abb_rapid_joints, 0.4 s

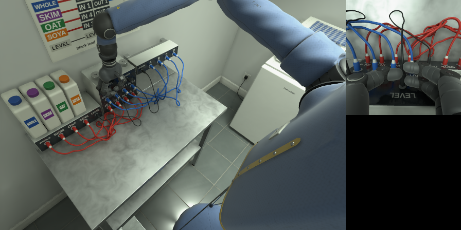R joints 102 20 -114 87 -69 9 77, 854 -58 166, 4 0 -100, 16 99 1, 2, tips 0 -13 158, 15 9 159, -15 13 160. Torso joints 799. Base. Camera 244 391 898, 31 -55 -77, -80 -59 10
MoveAbsJ [101.8,19.9,-114.4,87.3,-69.1,9.4,76.6], vmax, fine, tool0;
g_MoveTo 1.6;
Set_thumb [0.0,-13.2,158.3];
Set_index [15.2,8.7,159.2];
Set_middle [-15.2,13.2,160.0];
Set_torso [798.9];
Set_base [0.0,0.0,0.0];

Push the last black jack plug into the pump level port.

MoveAbsJ [101.6,19.3,-114.5,85.2,-69.1,10.0,75.3], vmax, fine, tool0;
g_MoveTo 0.0;
Set_thumb [0.0,-6.7,154.9];
Set_index [15.2,5.2,157.2];
Set_middle [-15.2,6.0,157.0];
Set_base [0.1,0.0,0.0];
